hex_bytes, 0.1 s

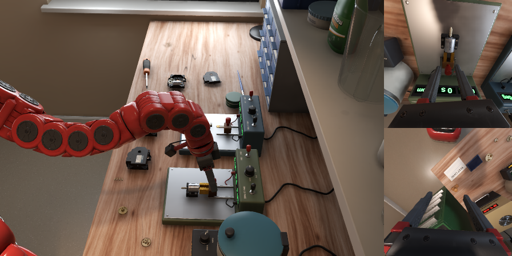R -182 591 170, 0 100 0, 74 0 68, 80. L 60 803 703, 23 97 3, -13 0 99, 35. Camera 879, 0 65 76, 100 0 0

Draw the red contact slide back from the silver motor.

800800800800800800000804800803800800800FFC
